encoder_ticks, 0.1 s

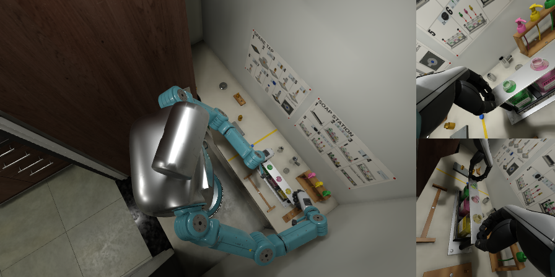R joints 55 30 -53 50 94 -68 -75, 542 -225 987, 1 4 -100, 23 97 4, 21, tips 16 29 125, 24 65 125, 6 65 126. L joints 37 4 -65 91 -6 -102 86, 442 19 987, 3 1 -100, -89 -45 -3, 20, tips 16 -29 124, 24 -65 125, 7 -65 125. Torso joints 482. Base. Camera 102 -235 2169, 4 34 -94, 98 -18 -2
2674,2389,1449,2617,3116,1274,1193,21,16,29,125,24,65,125,6,65,126,2469,2088,1311,3082,1979,886,3022,20,16,-29,124,24,-65,125,7,-65,125,482,0,0,2048

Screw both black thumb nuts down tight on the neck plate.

2655,2411,1451,2670,3098,1314,1269,5,16,36,123,23,62,125,6,62,124,2471,2112,1304,3107,1995,915,2985,4,16,-35,123,24,-61,124,6,-61,124,482,0,0,2048
